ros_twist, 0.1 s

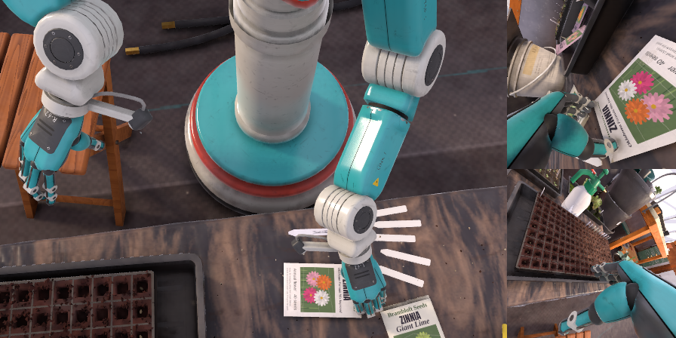R 415 22 272, 0 0 -100, 100 0 0, 63, tips 10 -8 81, 14 69 82, 3 70 83, -8 70 80, -19 69 68. L 270 346 18, -13 11 -99, -60 -80 -1, 46, tips 11 -3 82, 13 -60 83, 3 -59 83, -8 -59 80, -19 -60 72. Camera 465 301 806, -30 -22 -93, -61 79 1

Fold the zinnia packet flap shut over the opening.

right_twist: {linear: {x: 0.000, y: 0.000, z: 0.000}, angular: {x: 0.00, y: 0.00, z: 0.00}}
right_gripper: {position: 0.063}
right_thumb: {thumb_x: 0.000, thumb_y: 0.000, thumb_z: 0.000}
right_index: {index_x: 0.000, index_y: 0.000, index_z: 0.000}
right_middle: {middle_x: 0.000, middle_y: 0.000, middle_z: 0.000}
right_ring: {ring_x: 0.000, ring_y: 0.000, ring_z: 0.000}
right_little: {little_x: 0.000, little_y: 0.000, little_z: 0.000}
left_twist: {linear: {x: -0.002, y: -0.002, z: 0.062}, angular: {x: 0.00, y: 0.00, z: 0.00}}
left_gripper: {position: 0.046}
left_thumb: {thumb_x: 0.000, thumb_y: 0.000, thumb_z: 0.000}
left_index: {index_x: 0.000, index_y: 0.000, index_z: 0.000}
left_middle: {middle_x: 0.000, middle_y: 0.000, middle_z: 0.000}
left_ring: {ring_x: 0.000, ring_y: 0.000, ring_z: 0.000}
left_little: {little_x: 0.000, little_y: 0.000, little_z: 0.000}
